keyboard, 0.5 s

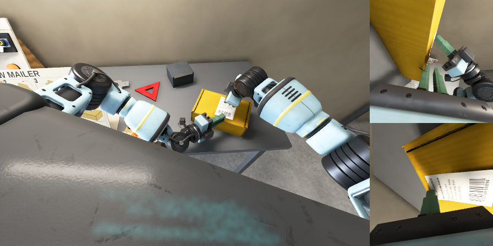R 194 495 473, -4 86 52, -44 45 -78, 0. L 145 492 354, 83 8 54, 4 -99 9, 11. Base. Head 21 56. Camera 585, 0 83 56, 100 0 0

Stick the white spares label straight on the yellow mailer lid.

R> a4 f1 s9 L> a10 f23 s21 k5 q1 j2 x3
